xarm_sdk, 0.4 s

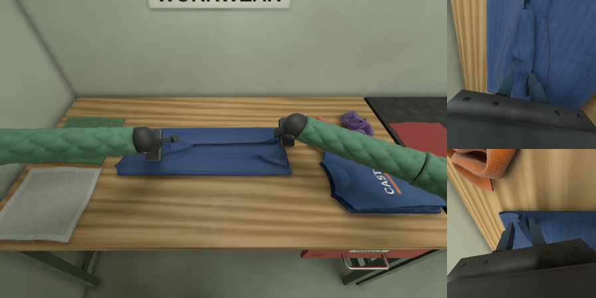R 804 -244 833, 57 0 -82, -82 0 -57, 30. L 730 249 842, 57 0 -82, -82 0 -57, 30. Base. Head 0 48. Camera 142 0 1504, 66 0 -75, 0 -100 0
right.set_servo_cartesian([803.6, -243.7, 832.7, -145.1, 0.0, -89.8])
right.set_gripper_position(234)
left.set_servo_cartesian([729.9, 248.5, 842.4, -145.0, -0.2, -90.1])
left.set_gripper_position(235)
base.move(0.0, 0.0, 0.0)
head.move(-0.1, 48.1)

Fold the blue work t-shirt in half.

right.set_servo_cartesian([792.6, -244.0, 843.3, -147.0, 0.0, -89.8])
right.set_gripper_position(280)
left.set_servo_cartesian([715.3, 248.0, 855.7, -146.9, -0.2, -90.1])
left.set_gripper_position(282)
base.move(0.1, 0.0, 0.0)
